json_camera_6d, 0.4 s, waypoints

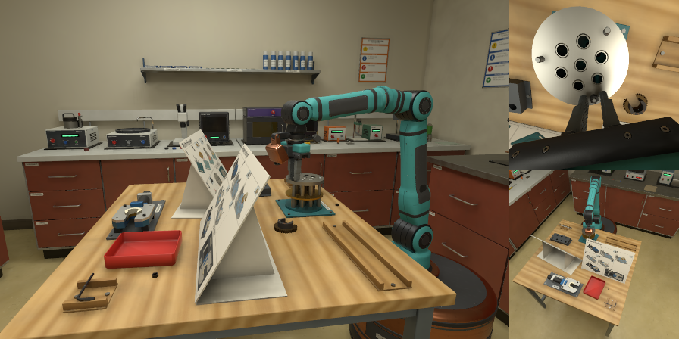R 141 24 1099, 0 97 23, 52 20 -83, 21. Base. Camera 1262, 0 -97 -23
{"arm": {"position": [0.141, 0.024, 1.099], "rotation": [0.855, -0.117, 0.505, 0.518, 0.201, -0.831], "gripper": 0.021}, "base": [0.000, 0.000, 0.000]}

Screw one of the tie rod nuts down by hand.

{"arm": {"position": [0.141, 0.024, 1.099], "rotation": [-0.078, -0.231, 0.970, 0.997, -0.015, 0.077], "gripper": 0.021}, "base": [0.000, 0.000, 0.000]}
